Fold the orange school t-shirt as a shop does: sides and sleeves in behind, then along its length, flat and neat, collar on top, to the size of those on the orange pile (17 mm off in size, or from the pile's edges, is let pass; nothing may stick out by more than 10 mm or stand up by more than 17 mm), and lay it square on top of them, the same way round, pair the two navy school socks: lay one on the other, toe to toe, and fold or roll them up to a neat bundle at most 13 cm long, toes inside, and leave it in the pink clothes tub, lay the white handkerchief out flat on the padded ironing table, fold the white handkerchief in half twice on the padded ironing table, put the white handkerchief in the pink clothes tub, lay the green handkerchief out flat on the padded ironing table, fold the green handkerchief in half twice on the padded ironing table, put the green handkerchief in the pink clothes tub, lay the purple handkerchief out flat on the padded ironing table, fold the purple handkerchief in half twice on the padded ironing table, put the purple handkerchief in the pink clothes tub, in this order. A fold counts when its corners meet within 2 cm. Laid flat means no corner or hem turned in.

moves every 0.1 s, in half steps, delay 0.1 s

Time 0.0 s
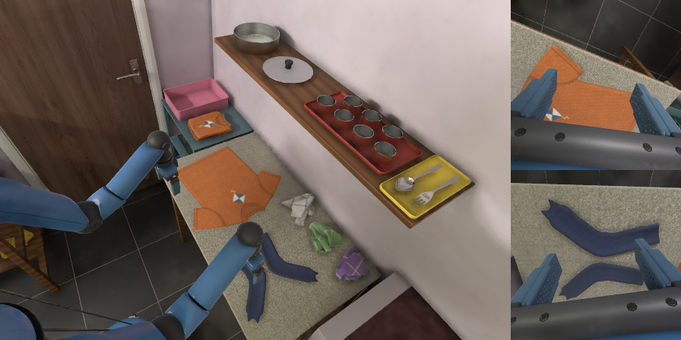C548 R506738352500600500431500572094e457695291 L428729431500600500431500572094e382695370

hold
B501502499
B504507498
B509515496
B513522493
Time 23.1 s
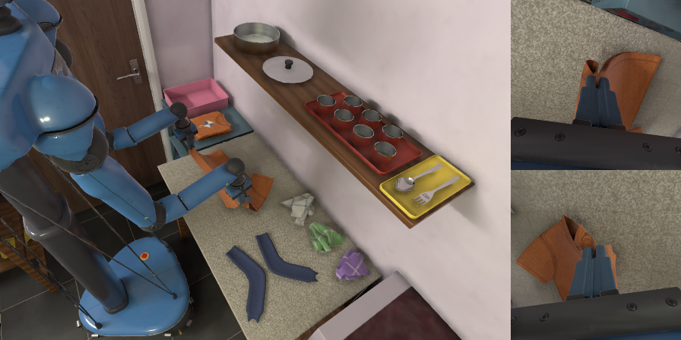C548 R499750430513599511424517437004e427702377 L436750506513599510576483563004e360704460

R485514486504500493500 L485514486506500491500
R485514486506500491500 L485514488506500491500
R485516488506500491500 L485516488506500491500
R485516488506500491500 L485516488506500491500
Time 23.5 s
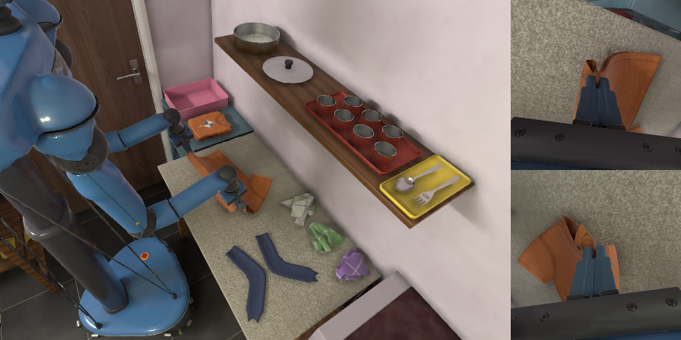C548 R495753428518597515426524438004e420703372 L433753503519597515575476562004e352704455

R486518488509500490500 L485518488508500492500
R486518488509500490500 L485518488508500492500
R486518488509500490500 L486518488509500490500
R485518488509500490500 L486518488509500490500
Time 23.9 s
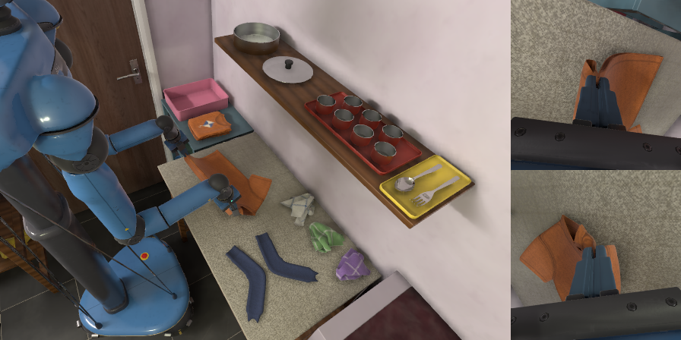C548 R492757425525595521428533439004e412704366 L429757501525595520573468560004e344704451

R485516488506500491500 L485516488507500489500
R485516488506500491500 L485516488507500489500
R486518488509500490500 L485518488508500492500
R486518488509500490500 L485518488508500492500
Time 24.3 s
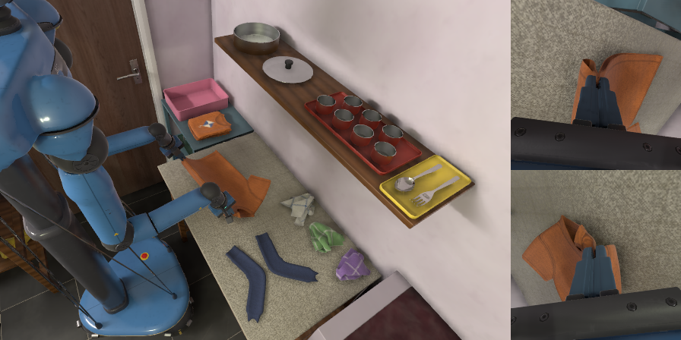C548 R489761422531591526430541441004e405704361 L426761498532591526570459558004e336702447

R485518488506500491500 L486518488509500490500
R485518486506500491500 L485518488507500489500
R486518488506500491500 L484518490506500491500
R488518489506500491500 L486518490506500493500
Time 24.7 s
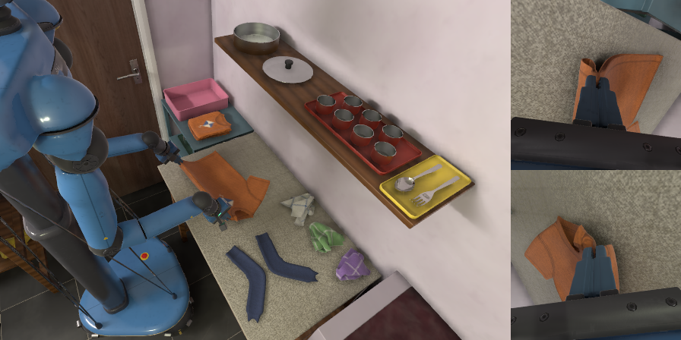C548 R486765420538587531433549444004e398703356 L423765495539587531567451556004e328700445

R488518489506500491500 L488518489506500493500
R486518488506500493500 L488516489506500493500
R486516490506500493500 L486518490506500493500
R486518488506500493500 L486518490506500493500
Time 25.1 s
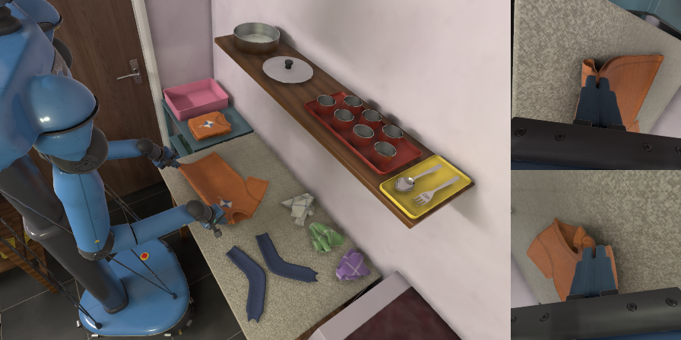C548 R483769417543583535436556446004e393702353 L420769493543583535564445553004e323699444

R488518489506500493500 L486518488506500493500
R486518488506500493500 L486518488506500493500
R485518488506500493500 L485518488506500493500
R483518487 L483518487503500495500
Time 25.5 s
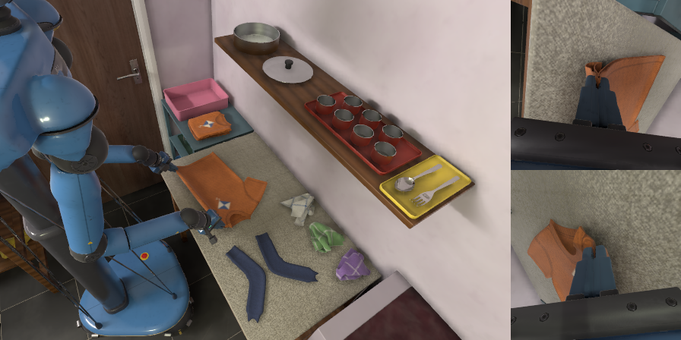C548 R480774415547579539439561449004e389701351 L417774491547579538561439551004e319697445

R481520485503500497500 L483518485503502497500
R485518486503500497500 L483518485503500497500
R490510491 L490510491
L496504499500500500500
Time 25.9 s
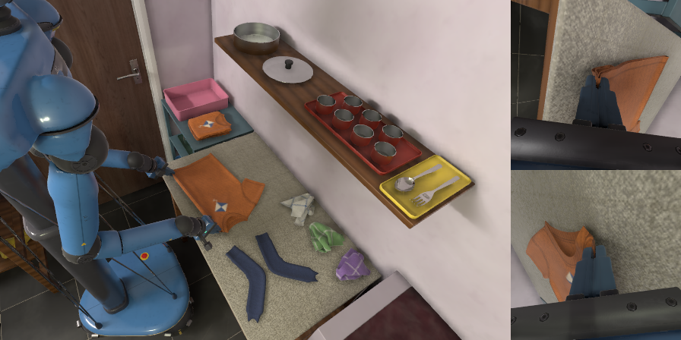C548 R476778412549577541441564451004e385700349 L413778487550577540559436549004e315696446

hold
R502500500
hold
hold
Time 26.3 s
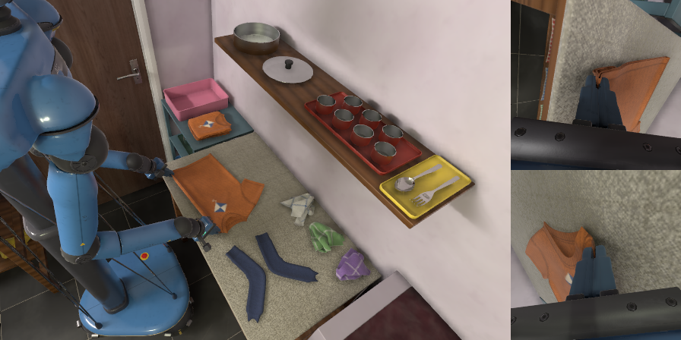C548 R476778411549577541441564451004e385700349 L413778487550577540559436549004e315696446

L500498500
R500498500500500500515 L500498500500500500514
hold
L500500500
hold
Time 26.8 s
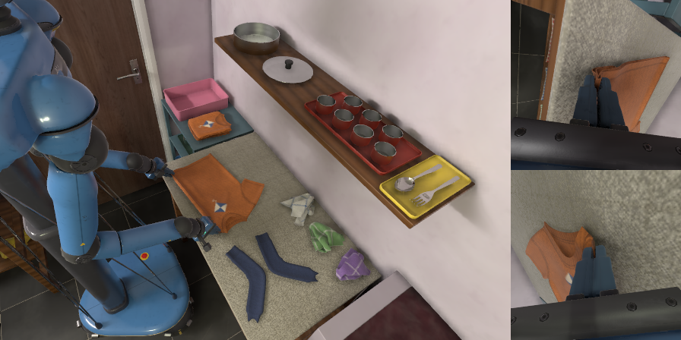C548 R476778411549577541441564451004e385700349 L413778487550577540559436549013e315696446

hold
hold
R497496497 L497496497
R491490494 L491488494500500502500
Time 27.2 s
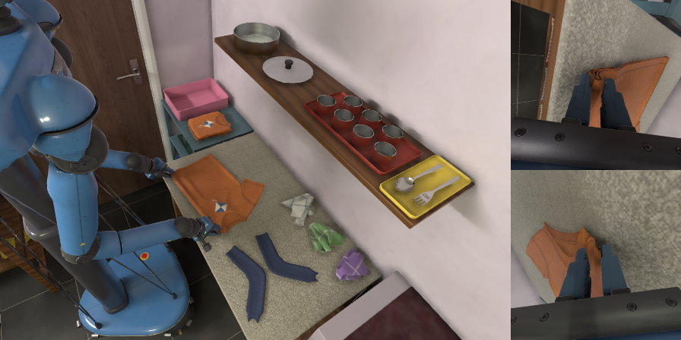C548 R476778411549577541441564451019e385700349 L413778487550577540559436549018e315696446

R488484491498500501504 L488484491498500501504
R486482488 L486482488498500501500
R486482488498500501506 L486482490499500504506
R488482491497500503500 L488482491
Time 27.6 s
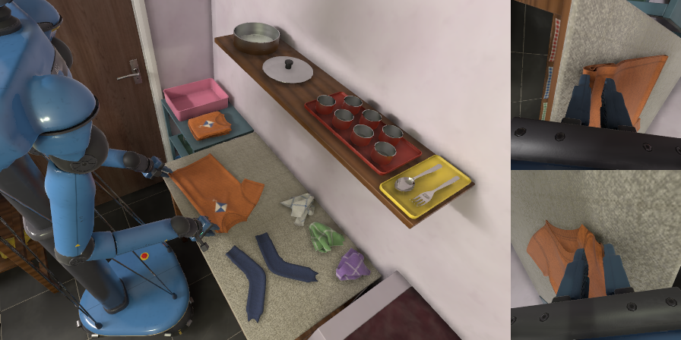C548 R473775409548578540441563450025e382699347 L410775485549578539560437550018e312694447

R495478497494500507508 L495478497494500507513
R509468506488500514500 L508468508488500515500
R519458515485500519509 L519458513485500519509
R521456516484500523500 L521456514482500520500
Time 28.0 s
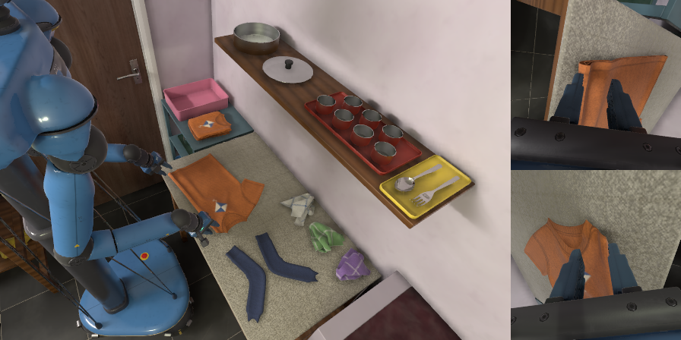C548 R473768409542584535436555446039e382699347 L410768485542584535565445553039e312694445

R521456516482500522509 L521454516482500520508
R519454515482500522500 L520454518482500522500
R523458522482500520510 L526460521482500520511
R533466531485500519500 L536468528485500519500
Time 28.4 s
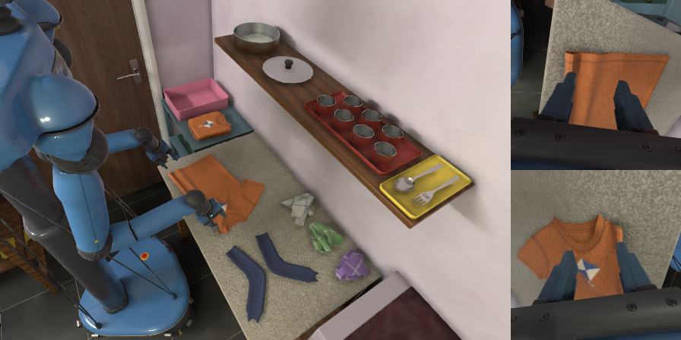C548 R477758413528593523429536440057e393702353 L415758489528593522572464559056e323699443

R540472539485500519511 L544472532485498519511
R542472539485500519500 L547472533485498519500
R544472540485500517511 L547472535485500517511
R542472539485500517500 L545472534487500517500
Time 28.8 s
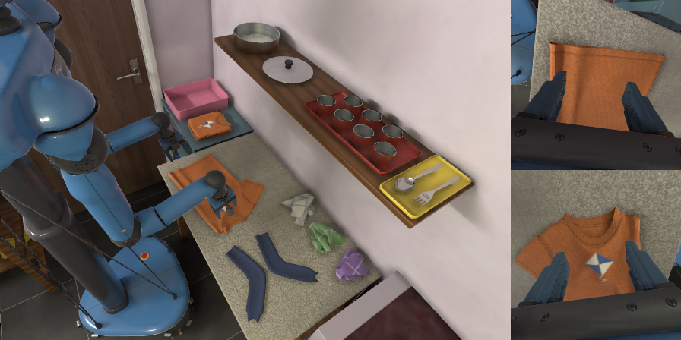C548 R487751422513599511424517437084e416704369 L426751497514599510576483563083e348704453

R540470539485500517511 L546472532487500517511
R538470538487500517500 L546472532485500517500
R530478528490500514500 L533476525488500514500
R515490512 L516488510
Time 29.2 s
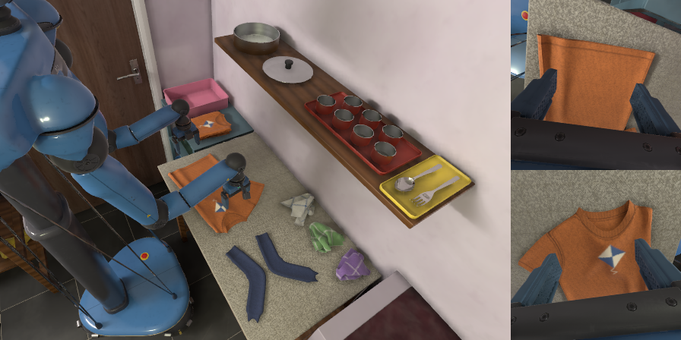C548 R495746430501600502423502436094e430701379 L435746503502600501577498564094e364704462

R501496502 L502498500500500502500
R497496497500500500500 L497498497
hold
hold
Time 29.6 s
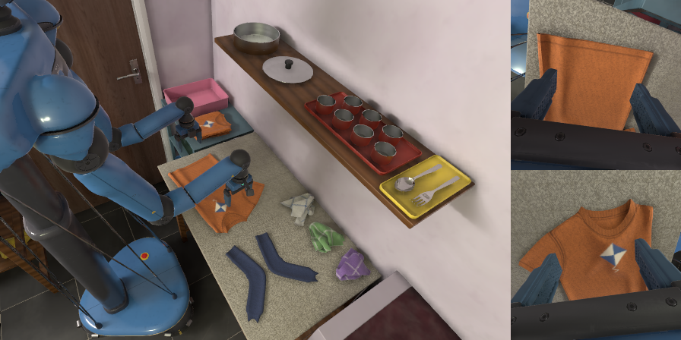C548 R496745430500600500423500436094e433699382 L435745504500600499577500564094e368703465

hold
R501502502
R501502502 L502502500
R501502502
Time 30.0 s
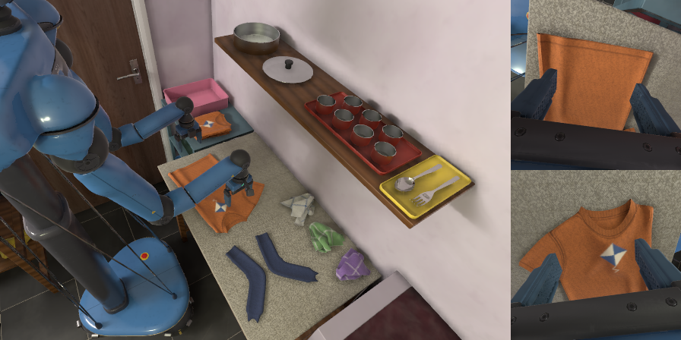C548 R496745430500600500423500436094e433699382 L436745504500600499577500564094e368703464

R500500500
hold
hold
hold
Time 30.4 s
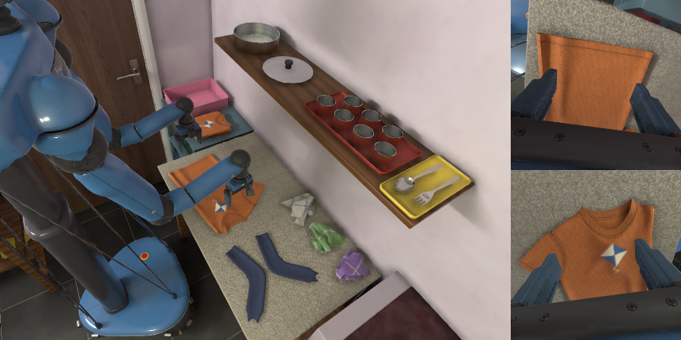C548 R496745431500600500423500436094e434699383 L436745504500600499577500564094e368703464

B504500506
L500500500 B512499517
B518499526
B519500527
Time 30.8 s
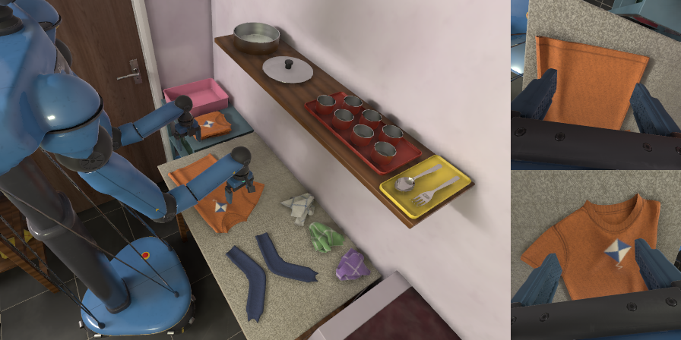C548 R497745436500600501426500433094e436699385 L434745507501600500575500566094e368703466

B516500522
B508500511
hold
hold
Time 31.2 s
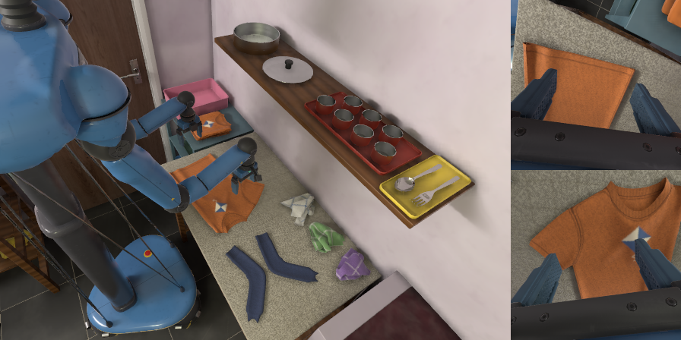C548 R502746448499600500429499429094e442699393 L435746515500600499571501570094e370703469

hold
hold
hold
hold
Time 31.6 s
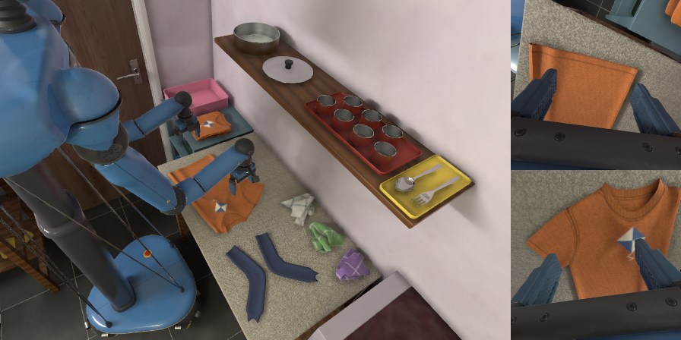C548 R500745446500600500429500429094e442699393 L433745513501600500571500570094e369703469

hold
hold
hold
R505524489500502500489 L507524496500502500489
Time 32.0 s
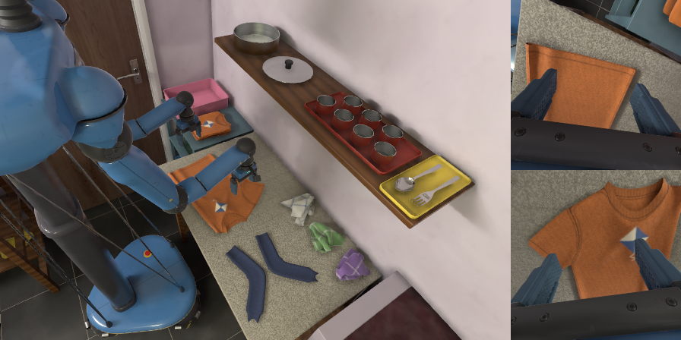C548 R500746447500600500429500429094e442699393 L434745514500600499571500570094e370703469

R513552483500504500478 L521552497500504500478
R517562482500506500500 L527562499500504500500
R517560484500506500475 L527560501502504500467
R515560481500504498500 L523560500502506500500
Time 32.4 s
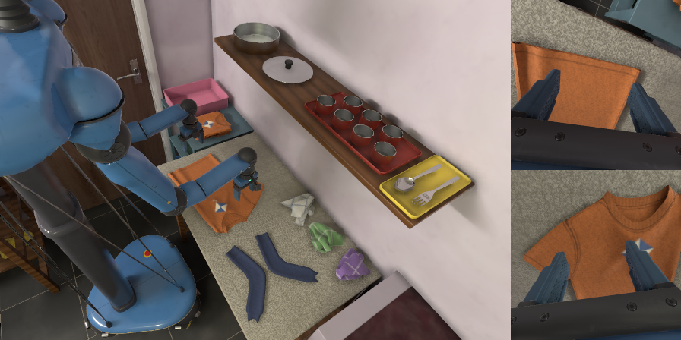C548 R503756443499600500427500432066e442699392 L438756513500600499573500568079e371702470

R513558481500504498489 L521558497500506498478
R514556479500506500500 L522558495500504498500
R513552481 L521554497500504498500
R509532490500502498500 L515532500
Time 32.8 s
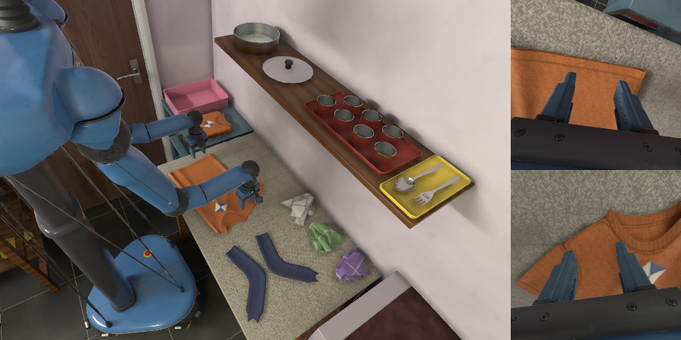C548 R506770439499600500424500435050e443699391 L443770513500600500576500565050e375701471

hold
R500500500
hold
hold
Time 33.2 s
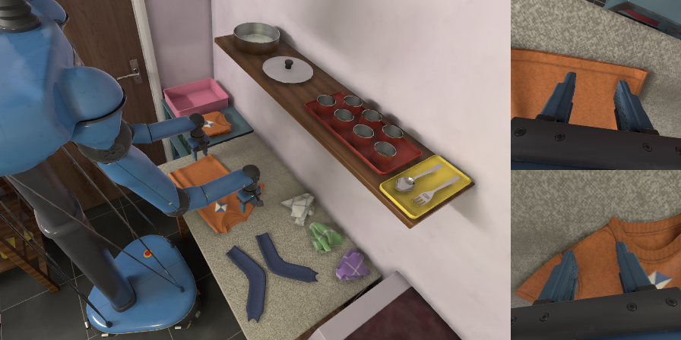C548 R507772438500600500424500435050e444699391 L445772513501600500576500565050e377701472

hold
R498498500 L500498500
L498496500
L498498500
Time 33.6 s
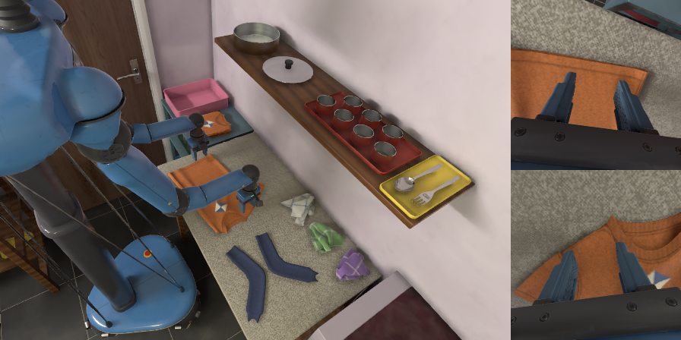C548 R507772438500600500424500435050e444699391 L444772513501600500576499565050e376701472

hold
hold
R500498500
R500504502 L500504500
R501516502 L502516500
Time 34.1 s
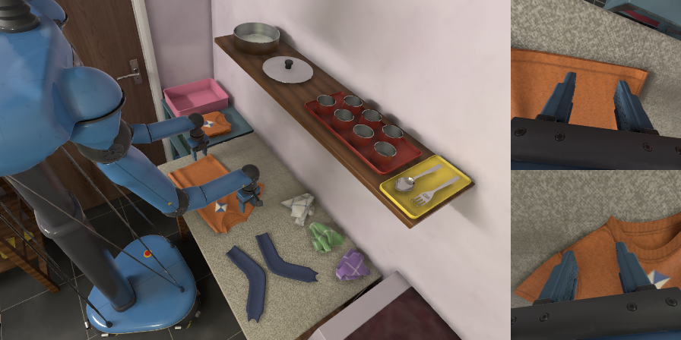C548 R507772438500600500424500435050e444699391 L444772513501600500576499565050e376701472

R501522502 L501524502500500502500
R501524502 L501524502
R501524504 L501524502
R501524504 L501524502
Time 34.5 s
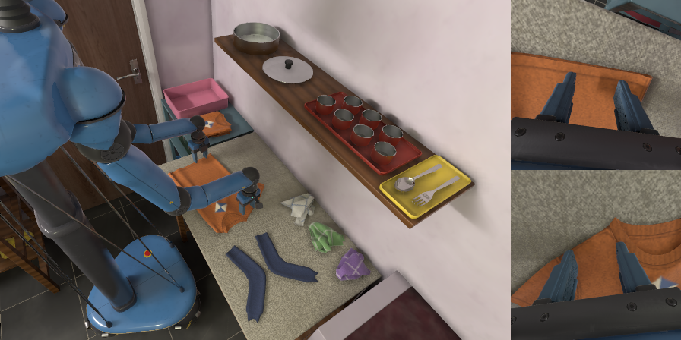C548 R507777439500600500424500435050e445699392 L445777513500600500576500565050e378700473

R501520502 L502520500
R502514500 L502514500
R500510500 L500510500
R498508500 L500508500
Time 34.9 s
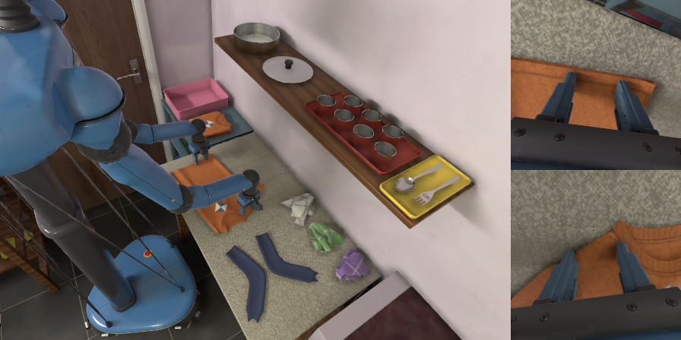C548 R508781439500600500424500435050e447698393 L445781514500600500576500565050e380700474

R498506500 L500504500
L498502500
hold
R500500500
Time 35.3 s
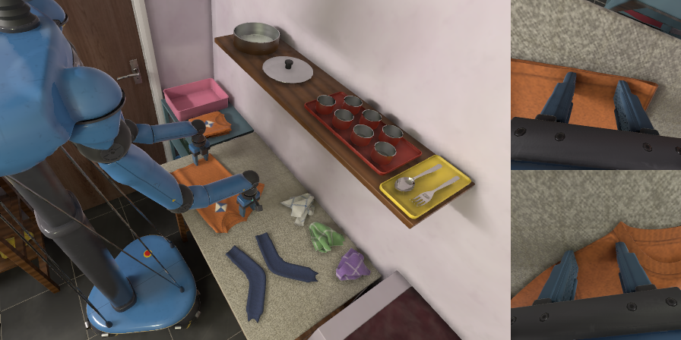C548 R507782439500600500424500435050e447698393 L445782514500600500576500565050e380700474

R500500500500500500494 L500502500500500500494
hold
R500500500500500500494 L500502500500500500494
hold
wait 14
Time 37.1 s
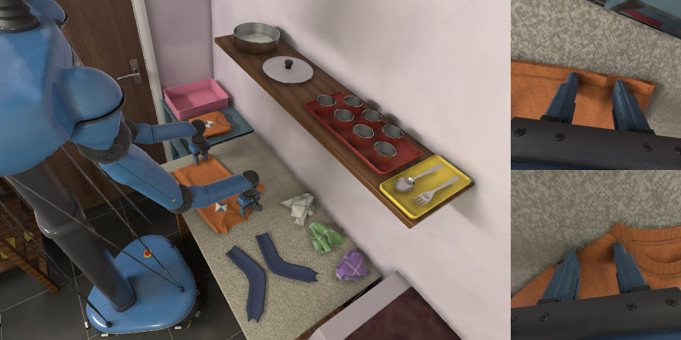C548 R507782439500600500424500435044e447698393 L445782514500600500576500565044e380700474

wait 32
R500500500500500500493 L500502500500500500493
hold
hold
L500502500500500500504
hold
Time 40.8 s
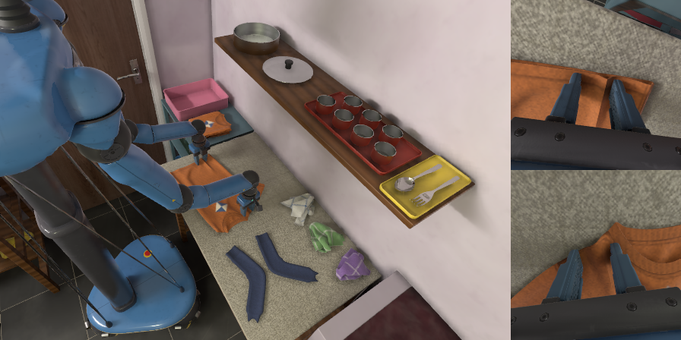C548 R507782439500600500424500435037e447698393 L445782514500600500576500565038e380700474

hold
R500502500500500500494 L498502500500500500493
hold
L500502500500500502493
hold
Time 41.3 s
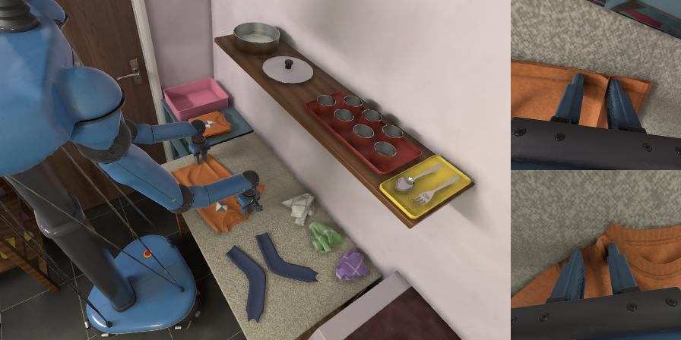C548 R507782439500600500424500435032e447698393 L445782514500600500576500565032e380700474

hold
hold
R500500500500500500493 L500502500500500500493
hold
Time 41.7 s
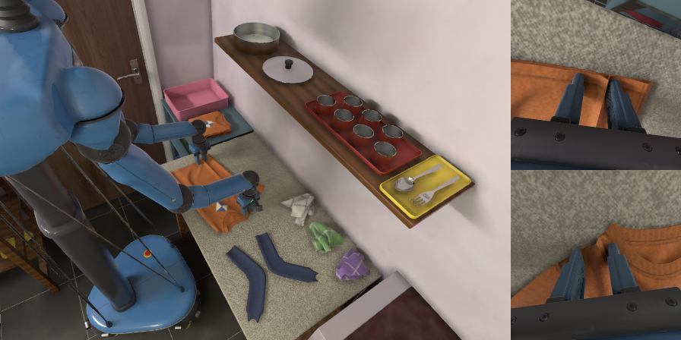C548 R507782439500600500424500435031e447698393 L445782514499600500576500565025e380700474

hold
R500502500500500500504
hold
hold
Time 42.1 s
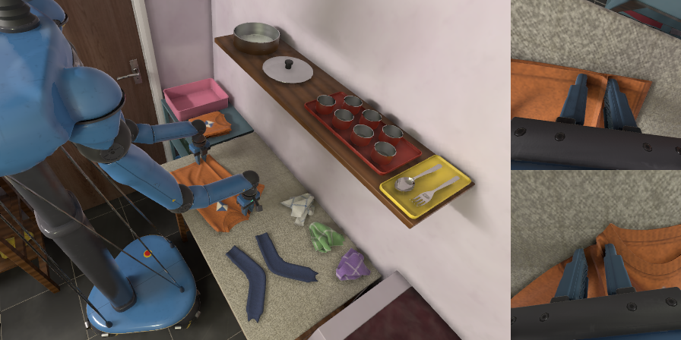C548 R507782439500600500424500435025e447698393 L445782514499600500576500565025e380700474

R502502500500500500494 L500502500500502500494
hold
L498504500500500500500
hold
hold
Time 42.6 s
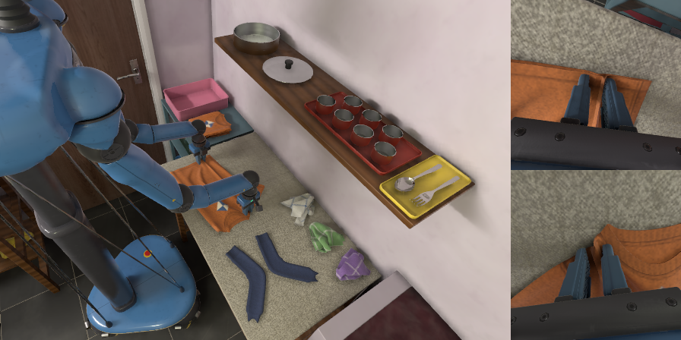C548 R507782439500600500424500435019e447698393 L445782514500600500577500564019e380700474

hold
R500502500500500500493 L500502500500500500493
hold
L500504500
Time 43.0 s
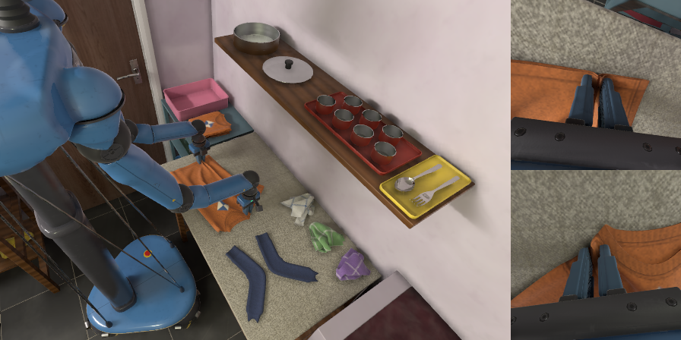C548 R507782439500600500424500435013e447698393 L445782514500600500577500564013e380700474

hold
R500502500500500500496 L500504500500500500495
hold
R500502500500500500497
hold
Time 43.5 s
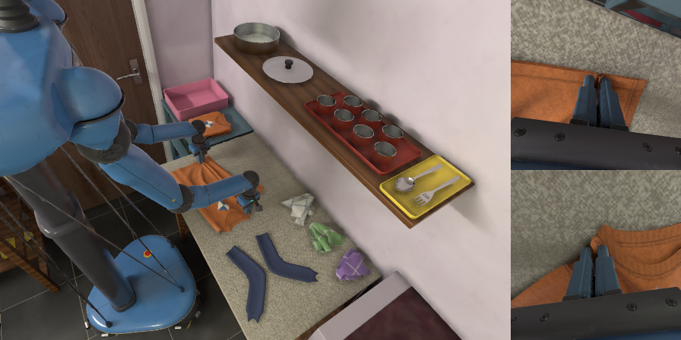C548 R507782439500600500424500435004e447698393 L445782514500600500577500564008e380700474

hold
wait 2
R502502500500500500490
hold
hold
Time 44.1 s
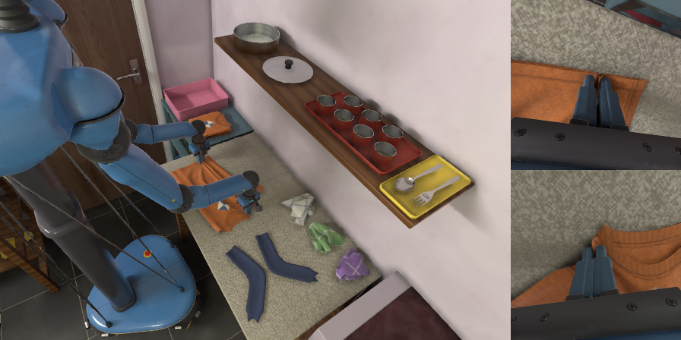C548 R507782439500600500424500435004e447698393 L445782514500600500577500564008e380700474

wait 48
R499486498 L496486499
R495468495 L493470496
R493460494 L493460496
R491458494 L491458494
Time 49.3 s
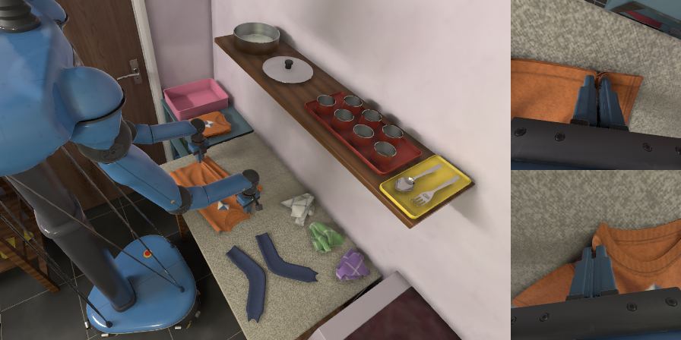C548 R507779438500600500424500435004e445699392 L444779513500600500577500564007e378701473

R488460489 L488460491
R488464489 L486464490
R486466488 L486466490
R488464489 L486464488
